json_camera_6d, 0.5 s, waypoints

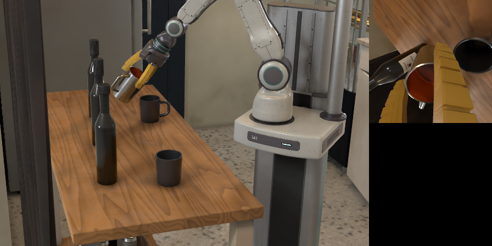R -173 -156 2169, -60 69 41, 76 64 4, 76. Camera 762, 1 -94 -35
{"arm": {"position": [-0.173, -0.156, 2.169], "rotation": [0.236, -0.336, 0.912, 0.763, 0.645, 0.040], "gripper": 0.076}}

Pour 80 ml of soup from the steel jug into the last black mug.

{"arm": {"position": [-0.170, -0.155, 2.174], "rotation": [0.249, -0.334, 0.909, 0.757, 0.653, 0.033], "gripper": 0.066}}
